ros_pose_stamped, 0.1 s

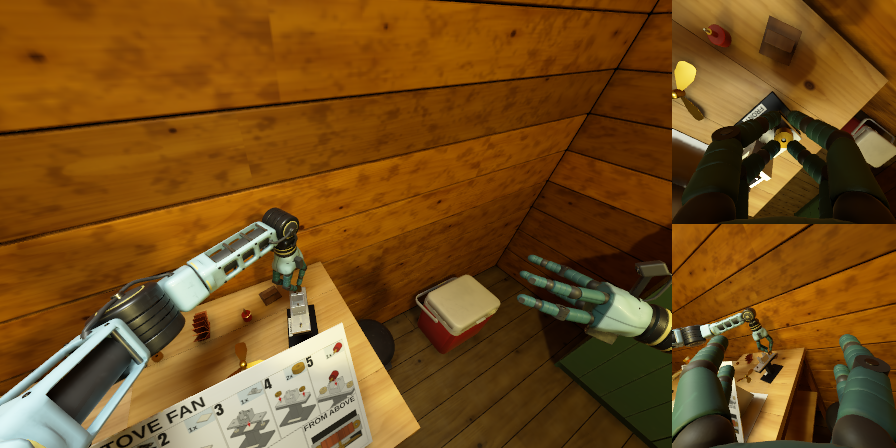R 438 -328 370, 60 80 -7, 73 -58 -37, 112, tips 19 -66 131, 19 66 131, -19 66 131, -19 -66 131. L 578 168 137, 1 0 -100, 90 -43 1, 6, tips 19 11 132, 19 -11 131, -19 -11 131, -19 11 131. Base. Camera 140 5 713, 78 5 -62, 7 -100 0
right_pose: {position: {x: 0.4379, y: -0.3283, z: 0.3698}, orientation: {x: -0.704, y: -0.200, z: -0.541, w: 0.415}}
right_gripper: {position: 0.1117}
right_thumb: {thumb_x: 0.0186, thumb_y: -0.0658, thumb_z: 0.1312}
right_index: {index_x: 0.0186, index_y: 0.0657, index_z: 0.1312}
right_middle: {middle_x: -0.0186, middle_y: 0.0657, middle_z: 0.1312}
right_ring: {ring_x: -0.0186, ring_y: -0.0657, ring_z: 0.1312}
left_pose: {position: {x: 0.5779, y: 0.1677, z: 0.1367}, orientation: {x: 0.846, y: 0.532, z: 0.003, w: 0.002}}
left_gripper: {position: 0.0057}
left_thumb: {thumb_x: 0.0190, thumb_y: 0.0112, thumb_z: 0.1316}
left_index: {index_x: 0.0186, index_y: -0.0107, index_z: 0.1313}
left_middle: {middle_x: -0.0186, middle_y: -0.0114, middle_z: 0.1315}
left_ring: {ring_x: -0.0186, ring_y: 0.0112, ring_z: 0.1311}
base: {forward: 0.0000, left: 0.0000, turn_left: 0.000}

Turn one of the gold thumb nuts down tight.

right_pose: {position: {x: 0.4377, y: -0.3284, z: 0.3697}, orientation: {x: -0.703, y: -0.200, z: -0.541, w: 0.415}}
left_pose: {position: {x: 0.5740, y: 0.1689, z: 0.1279}, orientation: {x: 0.778, y: 0.628, z: 0.002, w: 0.001}}
left_gripper: {position: 0.0059}
left_thumb: {thumb_x: 0.0189, thumb_y: 0.0115, thumb_z: 0.1315}
left_index: {index_x: 0.0186, index_y: -0.0110, index_z: 0.1314}
left_middle: {middle_x: -0.0186, middle_y: -0.0115, middle_z: 0.1313}
base: {forward: 0.0001, left: 0.0001, turn_left: 0.000}
